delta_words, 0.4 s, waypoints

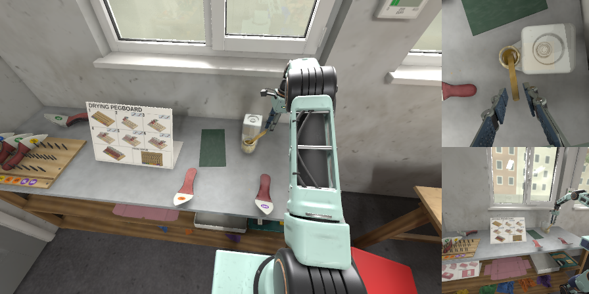R 235 602 652, -16 99 -5, 2 5 100, 36. Base. Head 6 49. Camera 764, 0 75 66, 100 0 0

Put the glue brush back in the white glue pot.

R left 1 down 10 tipaway 0 B500500500 E499500
